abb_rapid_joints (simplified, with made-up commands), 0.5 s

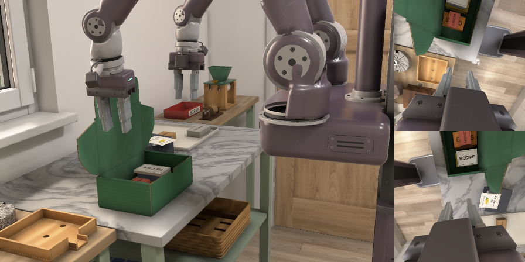R joints 5 22 15 103 12 41 -105, 444 -191 244, -1 14 -99, 100 0 -1, 36. L joints 5 18 24 97 13 43 -104, 448 188 248, 1 -15 -99, -100 0 -1, 36. Torso joints 779. Base. Camera -93 1062 503, 36 -90 -26, -93 -37 -2
T_ROB_R: MoveAbsJ [5.2,22.5,15.2,102.7,12.2,41.2,-104.7], v10, fine, tool0;
T_ROB_R: g_MoveTo 36.3;
T_ROB_L: MoveAbsJ [4.7,17.5,24.0,96.7,12.8,42.6,-104.2], v10, fine, tool0;
T_ROB_L: g_MoveTo 35.9;
Set_torso [778.5];
Set_base [0.0,0.0,0.0];

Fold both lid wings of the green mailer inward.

T_ROB_R: MoveAbsJ [5.2,22.3,15.2,103.0,12.2,41.1,-104.7], v20, fine, tool0;
T_ROB_L: MoveAbsJ [4.7,17.3,24.1,97.0,12.8,42.4,-104.3], v80, fine, tool0;
Set_base [17.4,26.6,-4.2];
